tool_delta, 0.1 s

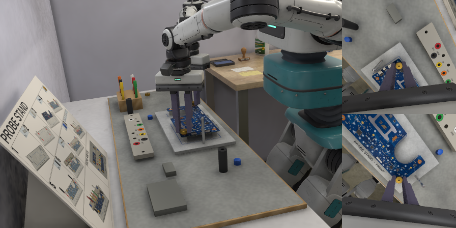R 44 397 1173, 0 100 0, -80 0 61, 21. L 1 396 932, 0 100 0, -97 0 24, 21. Base. Camera 461, -3 35 94, 100 9 0

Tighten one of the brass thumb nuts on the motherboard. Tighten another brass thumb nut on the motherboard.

R500500500500500559479 L500500500500500558479 B500500500
